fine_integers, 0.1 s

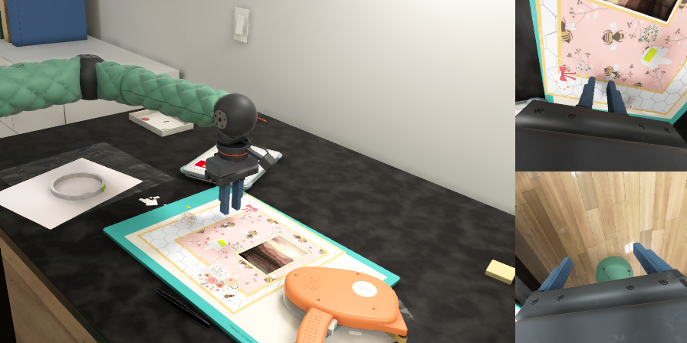R 805 7 174, 0 0 -100, 0 -100 0, 110. L 416 811 44, 1 0 -100, -3 -100 0, 22. Camera 1115 134 603, -61 66 -44, 71 70 8
80499,696,17419,31394,-12,-20,11000,41596,81127,4361,-31386,504,-109,2200

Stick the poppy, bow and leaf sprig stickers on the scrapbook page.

80471,678,17385,31402,-9,-7,11000,39871,77194,4797,-31419,505,-69,2200
